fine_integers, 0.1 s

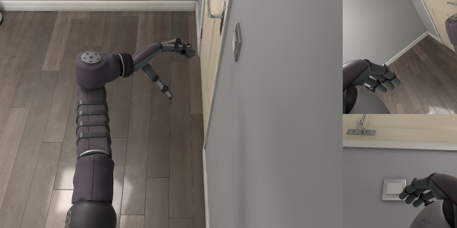R 613 -517 1202, -18 -84 -52, 88 -37 29, 114, tips 15 -24 137, 21 109 141, 4 109 141, -13 110 136, -28 111 118. L 408 -80 1362, 0 0 -100, -100 0 0, 114, tips 15 24 137, 21 -109 141, 4 -109 141, -13 -110 136, -28 -111 118. Camera 7 -504 1926, 55 1 -84, 1 -100 0
61312,-51657,120151,19548,10773,-8279,11420,1513,-2440,13741,2102,10924,14062,396,10949,14053,-1253,11002,13593,-2806,11110,11813,40762,-7962,136182,-22219,22203,18,11420,1506,2440,13740,2103,-10923,14063,400,-10933,14050,-1253,-11000,13594,-2806,-11109,11814

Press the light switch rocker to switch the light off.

66527,-55948,118817,18346,8518,-9423,11420,1511,-2436,13742,2106,10920,14064,394,10946,14055,-1256,10998,13595,-2808,11107,11815,40751,-7943,136168,-22221,22207,8,11420,1506,2440,13740,2103,-10923,14063,400,-10933,14050,-1253,-11000,13594,-2806,-11109,11814
